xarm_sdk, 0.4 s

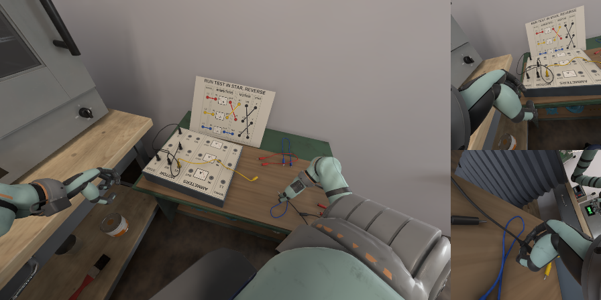R 191 -442 36, 19 -1 -98, 4 100 0, 2, tips 15 30 90, 16 50 91, 6 38 52. L 431 46 224, -20 -43 -88, -91 42 0, 11, tips 14 -22 90, 14 -57 92, 6 -36 62. Base. Head -36 41. Camera 142 -50 611, 50 -44 -75, -57 -81 9
right.set_servo_cartesian([191.0, -441.8, 35.9, 179.9, 11.2, 177.5])
right.set_gripper_position(18)
right.move_thumb(15.1, 29.6, 89.7)
right.move_index(15.6, 49.8, 91.5)
right.move_middle(5.5, 38.0, 52.3)
left.set_servo_cartesian([430.6, 46.4, 224.1, 179.8, -28.2, -115.0])
left.set_gripper_position(121)
left.move_thumb(14.1, -22.5, 90.3)
left.move_index(14.3, -56.5, 91.5)
left.move_middle(5.5, -36.5, 62.5)
base.move(0.0, 0.0, 0.0)
head.move(-35.5, 41.2)

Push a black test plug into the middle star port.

right.set_servo_cartesian([229.7, -441.9, 14.6, 180.2, 11.6, 176.7])
right.set_gripper_position(0)
right.move_thumb(16.0, 37.6, 85.6)
right.move_index(17.5, 41.4, 87.1)
right.move_middle(5.5, 37.2, 52.7)
left.set_servo_cartesian([430.2, 46.8, 224.5, 179.8, -28.2, -115.0])
left.set_gripper_position(119)
left.move_thumb(14.5, -22.1, 90.0)
left.move_index(13.9, -56.4, 91.5)
left.move_middle(5.5, -36.5, 62.6)
head.move(-35.5, 41.1)
